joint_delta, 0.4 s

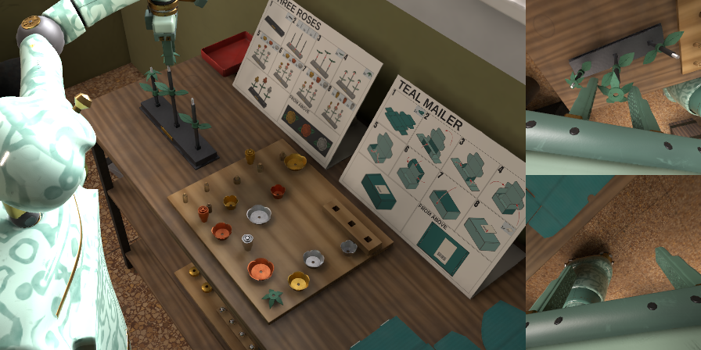R joints 95 57 -77 91 131 -124 77, 521 -355 226, 0 0 -100, 0 -100 0, 110. L joints 93 102 -74 82 134 -126 17, 292 679 250, -1 0 -100, -13 -99 0, 43. Torso joints 295. Base. Camera 312 -566 1127, 11 67 -73, 99 -17 -1

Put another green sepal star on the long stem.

L497521456528470572459495 B500500500
